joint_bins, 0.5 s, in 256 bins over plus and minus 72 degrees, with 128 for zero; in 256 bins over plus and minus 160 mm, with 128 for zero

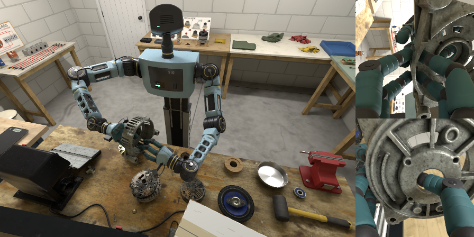R joints 97 51 -114 102 40 34 47, 530 -18 340, 25 97 6, -1 -6 100, 44, tips 18 -64 131, 19 -4 124, -19 93 114, -19 -66 131. L joints 46 17 -31 62 -51 87 -83, 518 11 289, -27 -96 12, 2 12 99, 0, tips 18 6 130, 19 -9 130, -19 -9 131, -19 7 131. Torso joints 825. Base. Camera 919 277 885, -70 -19 -69, -24 97 -3

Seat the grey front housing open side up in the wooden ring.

128 127 129 128 129 127 127 66 128 128 128 128 128 128 128 128 128 128 128 128 128 129 128 128 128 129 128 0 128 126 127 128 131 126 128 131 126 128 126 126 128 125 156 127
